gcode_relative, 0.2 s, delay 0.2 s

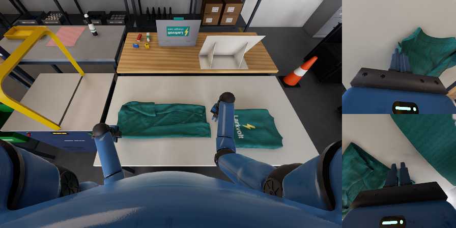R 517 -302 56, -1 0 -100, -64 -77 1, 12. L 399 339 39, 24 0 -97, 97 0 24, 4. Base. Head 0 60. Camera 97 0 846, 50 0 -87, 0 -100 0

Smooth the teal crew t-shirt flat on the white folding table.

T2 G91 G1 X-0.5 Y0.9 Z-4.0 A0.0 B-0.5 C-0.1 S3.8
